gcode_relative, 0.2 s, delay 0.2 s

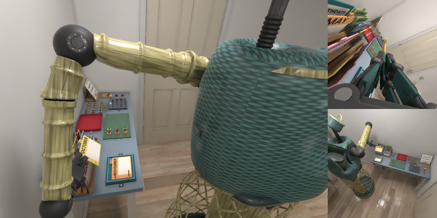R 634 -152 1019, -9 -98 -17, -70 -6 72, 3. Base. Camera 441 429 1596, -23 -84 -50, -97 21 8

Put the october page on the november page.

G91 G1 X-24.1 Y-4.9 Z-21.2 A0.2 B12.7 C0.3 S0.0
